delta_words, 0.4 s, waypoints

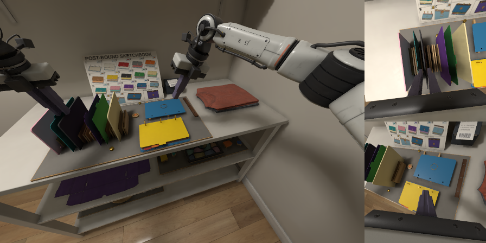R -29 261 471, -41 89 17, 85 31 44, 0. L -447 266 365, -6 98 20, 95 0 30, 16. Base. Camera 438, 0 66 75, 100 0 0

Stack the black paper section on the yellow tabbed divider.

R right 0 tipaway 0 open 1 L left 3 down 32 away 9 tipaway 0 B500500500
